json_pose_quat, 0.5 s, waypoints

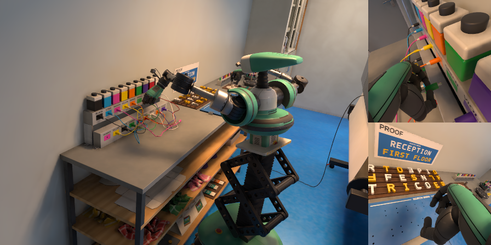R 495 -337 223, 24 11 -97, 90 -41 17, 13, tips 17 27 106, 17 66 108, 7 44 74, -10 40 66, -21 39 60. L 619 348 141, 35 12 -93, 32 -95 0, 0, tips 18 -37 106, 18 -59 107, 6 -45 63, -10 -43 56, -22 -42 51. Base. Camera -738 1389 756, 64 -66 -39, -68 -72 9
{"right": {"position": [0.495, -0.337, 0.223], "rotation": [0.018, 0.830, 0.543, 0.130], "gripper": 0.013, "thumb": [0.017, 0.027, 0.106], "index": [0.017, 0.066, 0.108], "middle": [0.007, 0.044, 0.074], "ring": [-0.010, 0.040, 0.066], "little": [-0.021, 0.039, 0.060]}, "left": {"position": [0.619, 0.348, 0.141], "rotation": [0.030, -0.970, -0.159, -0.183], "gripper": 0.000, "thumb": [0.018, -0.037, 0.106], "index": [0.018, -0.059, 0.107], "middle": [0.006, -0.045, 0.063], "ring": [-0.010, -0.043, 0.056], "little": [-0.022, -0.042, 0.051]}, "base": [0.000, 0.000, 0.000]}

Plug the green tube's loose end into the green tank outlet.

{"right": {"position": [0.495, -0.337, 0.222], "index": [0.017, 0.067, 0.107], "middle": [0.007, 0.044, 0.073], "little": [-0.021, 0.039, 0.059]}, "left": {"position": [0.641, 0.356, 0.141], "rotation": [0.029, -0.971, -0.156, -0.180], "thumb": [0.022, -0.062, 0.087], "index": [0.024, -0.034, 0.088]}}
